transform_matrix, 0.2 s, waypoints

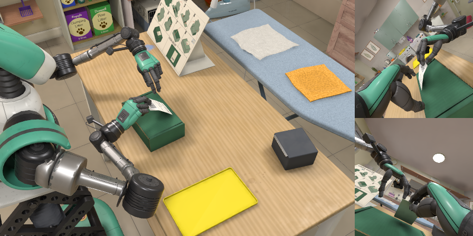R 448 1 146, 87 30 -40, 42 2 91, 0, tips 15 44 124, 23 54 125, 6 54 125, -10 43 56, -22 41 51. L 509 79 148, 10 -37 -92, 2 93 -37, 74, tips 15 -2 125, 24 -91 125, 6 -91 125, -10 -40 66, -22 -39 60. Base. Camera 131 -896 1026, 31 63 -71, 88 -47 -3
right matrix: -0.280 0.415 0.866 0.448 0.954 0.024 0.297 0.001 0.103 0.909 -0.403 0.146; gripper: 0.000; thumb: 0.015 0.044 0.124; index: 0.023 0.054 0.125; middle: 0.006 0.054 0.125; ring: -0.010 0.043 0.056; little: -0.022 0.041 0.051
left matrix: -0.995 0.021 0.102 0.509 -0.018 0.930 -0.366 0.079 -0.103 -0.366 -0.925 0.148; gripper: 0.074; thumb: 0.015 -0.002 0.125; index: 0.024 -0.091 0.125; middle: 0.006 -0.091 0.125; ring: -0.010 -0.040 0.066; little: -0.022 -0.039 0.060
base: 0.000 0.000 0.000

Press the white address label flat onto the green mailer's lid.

right matrix: -0.280 0.416 0.865 0.436 0.954 0.017 0.301 0.000 0.111 0.909 -0.401 0.123; thumb: 0.017 0.061 0.117; index: 0.021 0.045 0.121; middle: 0.005 0.044 0.120; little: -0.021 0.041 0.051
left matrix: -0.994 0.020 0.104 0.510 -0.020 0.930 -0.368 0.041 -0.104 -0.368 -0.924 0.145; middle: 0.006 -0.091 0.126; little: -0.021 -0.039 0.060
